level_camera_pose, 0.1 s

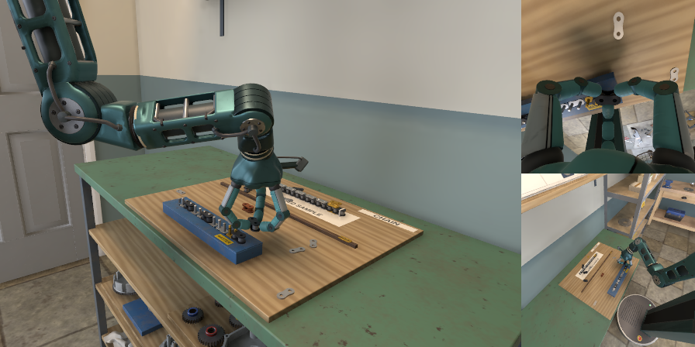R 1 301 618, 1 100 0, -15 0 -99, 22, tips 0 -20 136, 16 10 136, -17 10 136. Base. Camera 368, 1 30 96, 100 -3 0
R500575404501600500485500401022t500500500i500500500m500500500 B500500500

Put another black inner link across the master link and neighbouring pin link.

R491575410500600500507500400007t500501499i496498498m504498498
